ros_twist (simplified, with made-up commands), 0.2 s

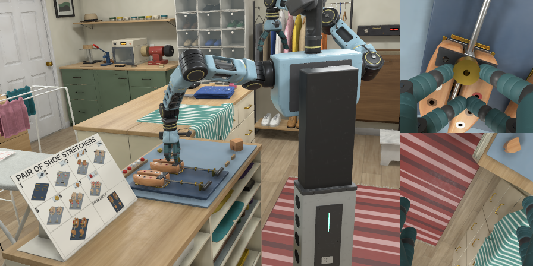R 469 63 1375, 0 0 -100, 0 100 0, 112, tips 19 -66 131, 19 66 131, -19 66 131, -19 -66 131. L 142 591 963, 0 0 -100, -98 18 0, 20, tips 19 18 130, 19 -18 130, -19 -6 126, -19 6 126. Base. Camera -1503 590 1605, 95 -7 -31, -9 -99 -5

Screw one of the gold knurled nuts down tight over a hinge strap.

right_twist: {linear: {x: 0.000, y: 0.000, z: 0.000}, angular: {x: 0.00, y: 0.00, z: 0.00}}
right_gripper: {position: 0.112}
right_thumb: {thumb_x: 0.000, thumb_y: 0.000, thumb_z: 0.000}
right_index: {index_x: 0.000, index_y: 0.000, index_z: 0.000}
right_middle: {middle_x: 0.000, middle_y: 0.000, middle_z: 0.000}
right_ring: {ring_x: 0.000, ring_y: 0.000, ring_z: 0.000}
left_twist: {linear: {x: 0.034, y: -0.022, z: -0.002}, angular: {x: 0.00, y: 0.00, z: -2.16}}
left_gripper: {position: 0.005}
left_thumb: {thumb_x: 0.000, thumb_y: -0.008, thumb_z: -0.002}
left_index: {index_x: 0.000, index_y: 0.009, index_z: -0.002}
left_middle: {middle_x: 0.000, middle_y: 0.000, middle_z: 0.000}
left_ring: {ring_x: 0.000, ring_y: 0.002, ring_z: 0.005}
cmd_vel: {linear: {x: 0.000, y: 0.000}, angular: {z: 0.00}}
